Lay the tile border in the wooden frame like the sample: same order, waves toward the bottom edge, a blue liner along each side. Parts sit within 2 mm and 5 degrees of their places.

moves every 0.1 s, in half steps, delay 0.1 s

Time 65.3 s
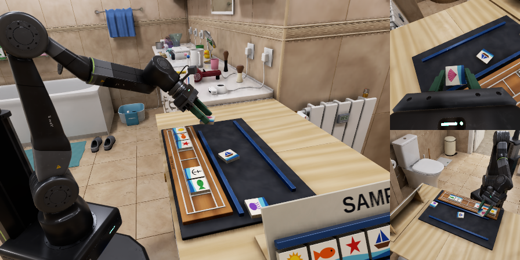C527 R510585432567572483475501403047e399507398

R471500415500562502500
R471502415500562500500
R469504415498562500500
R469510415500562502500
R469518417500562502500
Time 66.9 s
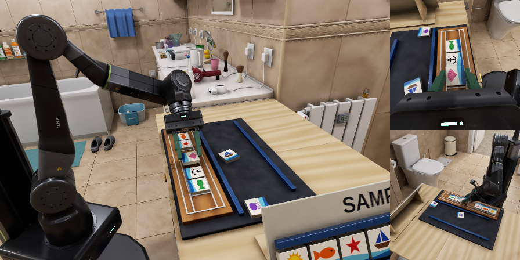C527 R494595389514572433402500479047e410509401

R498518500
hold
hold
R498500498
hold
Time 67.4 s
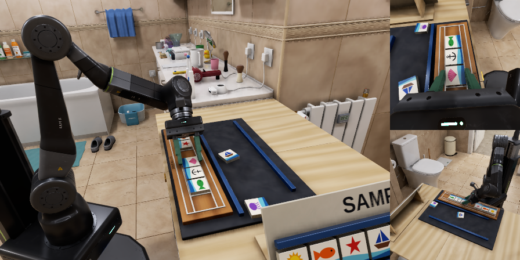C527 R494599389515572432402500479047e412510402

hold
hold
hold
hold
R498502498
hold
hold
R498502498500500500510
R498502498500500500509
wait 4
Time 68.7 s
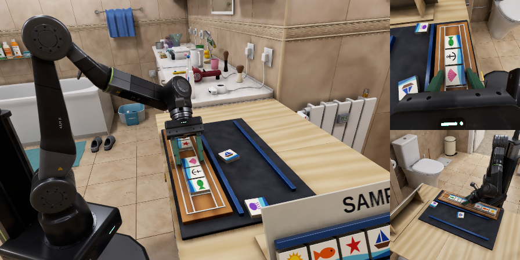C527 R494599389515572432402501479057e412510402

hold
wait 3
R498476498
R503452496502500502500
R517444478504500501500
R536450456506502501500
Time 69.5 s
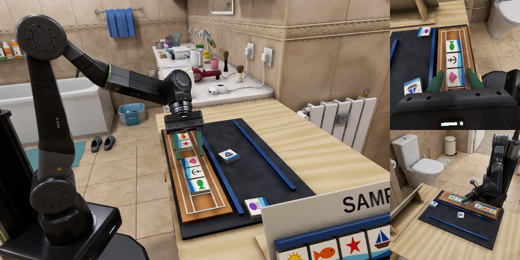C527 R495593388514573433402500479056e410509401

R555466437510504501500
R568482426512502504500
R573492419512502504500
R572498417512504502500
R572500417510504501500
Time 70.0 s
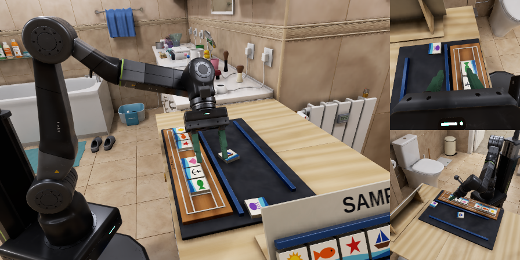C527 R512586370511580440402500482056e417511397

R571500419510502501500
R569502422512502500500
R564502428510502499500
R550510442508502501500
R536518460506502501500
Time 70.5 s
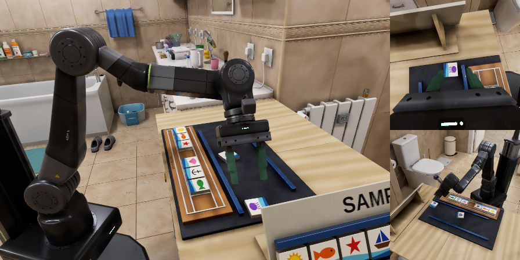C527 R530587349508586449401500485056e435517391

R517514478
hold
hold
hold
hold
